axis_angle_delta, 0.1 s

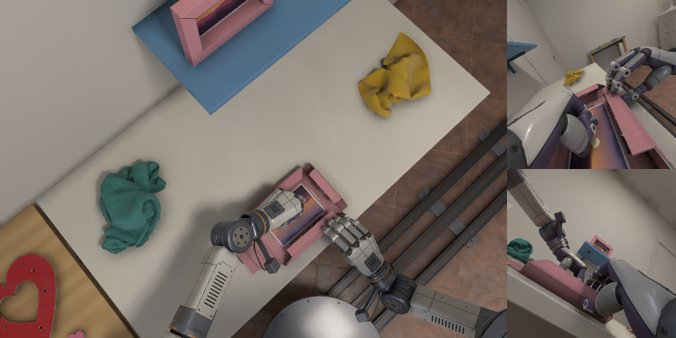R 341 -225 819, 93 5 -37, 37 2 93, 22, tips 15 28 124, 21 65 126, 4 66 126, -12 64 122, -27 61 109. L 421 -205 794, -23 -34 -91, -4 94 -34, 0, tips 21 -44 80, 17 -48 124, 6 -44 74, -10 -40 66, -23 -39 60. Base. Camera 390 -26 1816, 18 -16 -97, -67 -75 0

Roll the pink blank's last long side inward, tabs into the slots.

right position: 0.7 -0.1 -0.2; rotation: 0.22 -0.98 0.00 2.6; gripper: 0.8; thumb: 0.1 0.9 -0.2; index: 0.0 -0.4 -0.1; middle: 0.0 -0.2 -0.1; ring: 0.0 -0.1 -0.1; little: 0.0 0.1 0.0
left position: 0.0 0.0 -1.3; rotation: 0.98 0.19 0.02 1.0; thumb: 0.0 0.0 0.0; index: -0.2 -0.7 0.2; middle: 0.0 0.0 0.0; ring: 0.0 0.0 0.0; little: 0.0 0.0 0.1
base: 0.0 0.0 0.0
